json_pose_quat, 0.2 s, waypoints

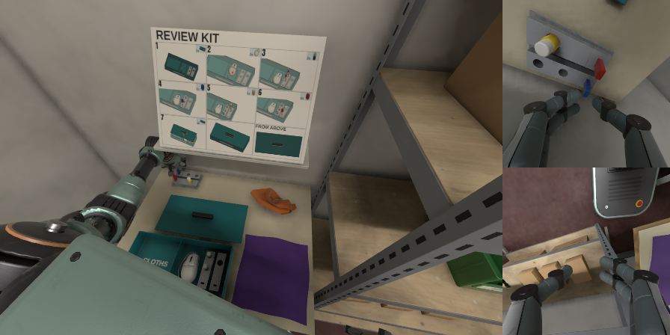R 220 -259 879, 18 -5 -98, 4 100 -4, 39, tips 0 -29 146, 12 27 147, -12 27 147. L 555 587 876, 31 21 -93, -56 83 0, 17, tips 0 17 146, 12 -16 146, -12 -16 147. Base. Head 22 50. Camera 123 30 1596, 60 24 -77, 37 -93 0
{"right": {"position": [0.220, -0.259, 0.879], "rotation": [0.090, 0.019, 0.996, -0.022], "gripper": 0.039, "thumb": [0.000, -0.029, 0.146], "index": [0.012, 0.027, 0.147], "middle": [-0.012, 0.027, 0.147]}, "left": {"position": [0.555, 0.587, 0.876], "rotation": [0.184, -0.287, 0.938, 0.055], "gripper": 0.017, "thumb": [0.000, 0.017, 0.146], "index": [0.012, -0.016, 0.146], "middle": [-0.012, -0.016, 0.147]}, "base": [0.000, 0.000, 0.000], "head": [0.383, 0.872]}

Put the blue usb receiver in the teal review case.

{"right": {"rotation": [0.090, 0.019, 0.995, -0.022], "index": [0.012, 0.029, 0.147], "middle": [-0.012, 0.029, 0.147]}, "left": {"position": [0.555, 0.587, 0.875], "rotation": [0.183, -0.288, 0.938, 0.055], "thumb": [0.000, 0.018, 0.146], "index": [0.012, -0.017, 0.146], "middle": [-0.012, -0.018, 0.147]}}
